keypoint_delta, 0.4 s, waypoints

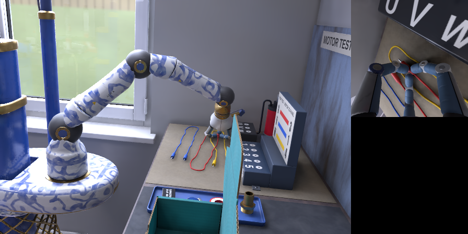R 212 486 1272, 8 82 57, -13 57 -81, 11, tips 0 -11 133, 10 6 133, -16 9 133. Base. Camera 496, 2 31 95, 100 -6 0

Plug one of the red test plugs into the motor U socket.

R500498502499505492501495508t500506500i494496499m501500500 B500500500
